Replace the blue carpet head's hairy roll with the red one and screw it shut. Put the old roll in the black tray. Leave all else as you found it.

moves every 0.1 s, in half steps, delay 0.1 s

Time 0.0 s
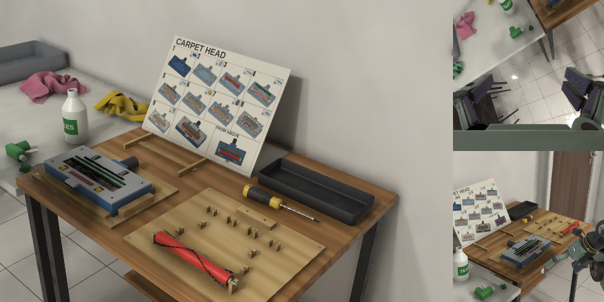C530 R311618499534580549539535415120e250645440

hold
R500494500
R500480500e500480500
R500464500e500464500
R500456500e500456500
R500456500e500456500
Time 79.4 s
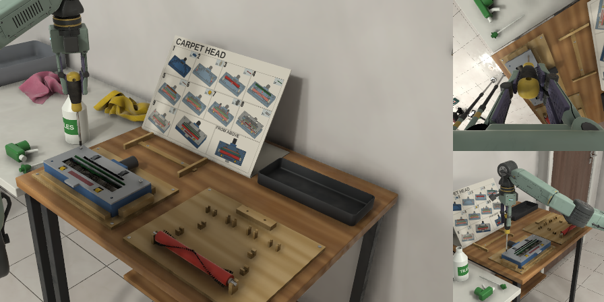C530 R410620544500600500597500524031e368591471

R500500500500612500500
R500500500500616500500
R502500500500616500500
R502498500500614500500
R500498500500616500500
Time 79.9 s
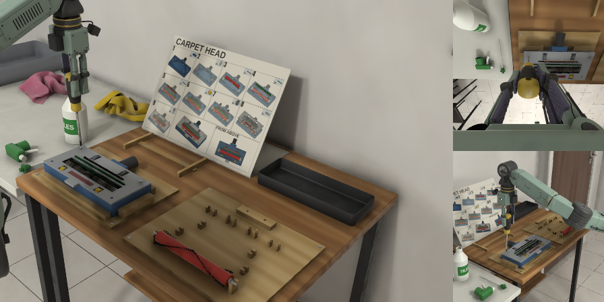C530 R410620544500600500560500420031e368594472

R500500500500614500500e499492496
R500500500500612500500
R500498500500616500500
R500500500500616500500
R500500500500612500500
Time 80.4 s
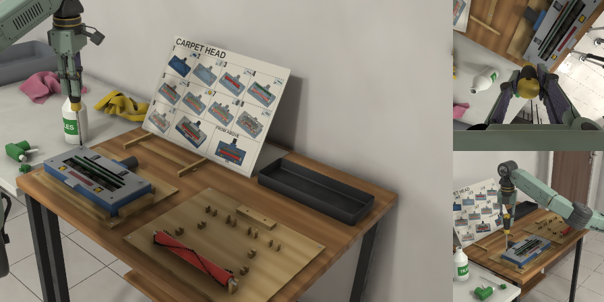C530 R410619544500600500460500409031e368594473

R500500500500588500500
R500500500500566500500
R500500500498536500500
hold
hold
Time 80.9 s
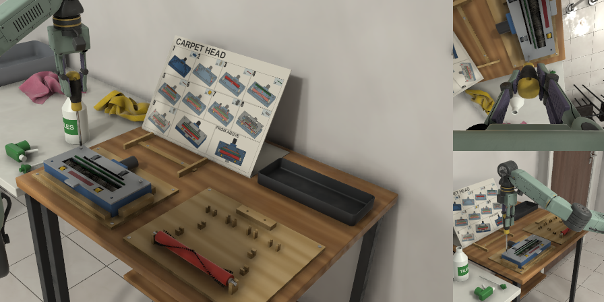C530 R410620544500600500415500448031e368595473

hold
R498500500502500500500e495492495
R498502500e494488493
R498504500e497488495
R498506500500498500500e497492495
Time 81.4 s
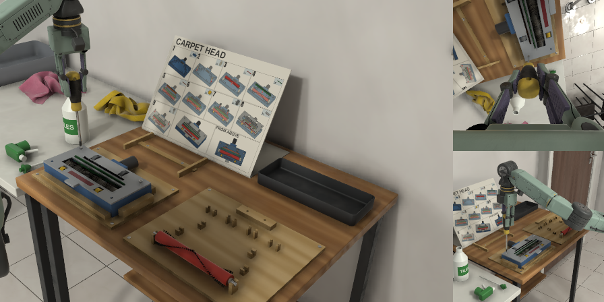C530 R410620544500600500414500448031e368594472

R498508500500488500500e497494497
R500508500500472500500
R500506500500438500500
R500502500500406500500
R500502500500390500500
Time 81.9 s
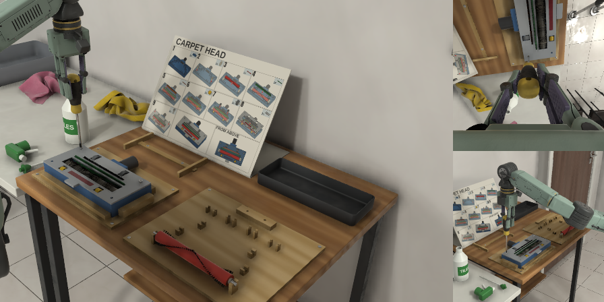C530 R410621544500600500429500429031e367592471

R502502500500388500500
R502502500500386500500
R502502500500386500500
R500502500500388500500
R500502500500386498500e498498498
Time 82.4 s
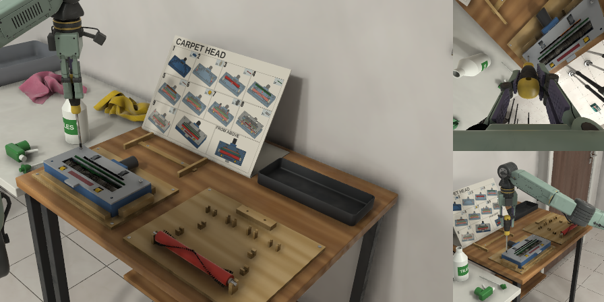C530 R410621544500600500524500403031e368589470

R502502500500386498500
R502502500500386500500
R502502500500386500500
R500502500500388500500
R500502502500388500500
